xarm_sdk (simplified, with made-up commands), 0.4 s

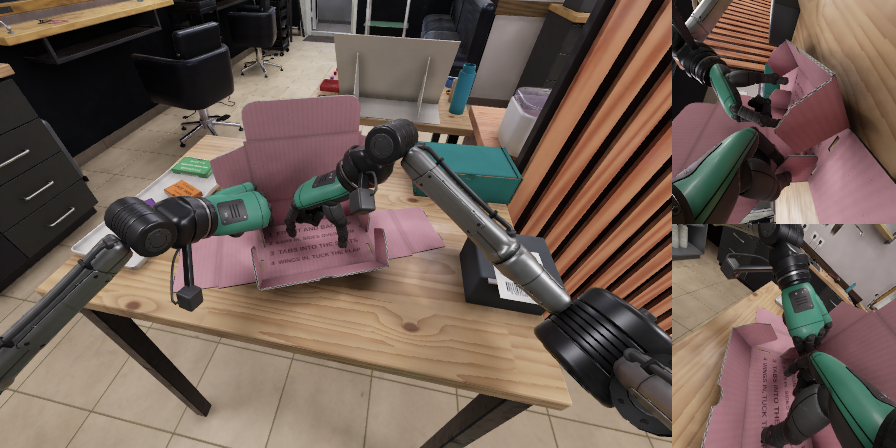R 527 -20 52, 1 0 -100, 35 94 0, 53, tips 16 0 125, 15 93 126, 6 43 74, -10 40 66, -22 39 59. L 578 89 49, 69 2 -72, -19 97 -14, 0, tips 13 -43 123, 16 -54 125, 6 -45 63, -10 -43 56, -22 -42 51. Base. Head -6 34. Camera 162 -9 434, 72 -9 -69, -10 -99 2
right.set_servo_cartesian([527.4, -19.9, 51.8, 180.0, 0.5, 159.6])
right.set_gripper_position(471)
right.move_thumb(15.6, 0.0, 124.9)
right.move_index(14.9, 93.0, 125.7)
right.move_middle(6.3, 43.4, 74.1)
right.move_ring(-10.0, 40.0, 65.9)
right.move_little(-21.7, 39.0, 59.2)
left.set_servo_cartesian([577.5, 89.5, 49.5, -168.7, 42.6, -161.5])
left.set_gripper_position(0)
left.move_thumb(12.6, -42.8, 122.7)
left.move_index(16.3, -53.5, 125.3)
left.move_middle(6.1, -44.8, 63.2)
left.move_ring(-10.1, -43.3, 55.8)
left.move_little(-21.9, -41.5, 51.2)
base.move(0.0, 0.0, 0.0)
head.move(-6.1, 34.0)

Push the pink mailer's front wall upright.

right.set_servo_cartesian([512.4, -16.2, 91.6, 178.0, 0.8, 147.8])
right.set_gripper_position(274)
right.move_thumb(15.2, 14.8, 107.8)
right.move_index(15.4, 78.8, 108.8)
right.move_middle(6.3, 43.9, 73.7)
right.move_ring(-10.0, 40.5, 65.5)
right.move_little(-21.3, 39.2, 59.1)
left.set_servo_cartesian([578.6, 91.5, 33.8, -170.1, 41.1, -162.4])
left.move_thumb(19.5, -72.5, 106.9)
left.move_index(23.6, -21.2, 107.0)
left.move_middle(6.1, -44.8, 62.9)
left.move_ring(-10.3, -43.6, 55.5)
left.move_little(-21.2, -40.7, 52.1)
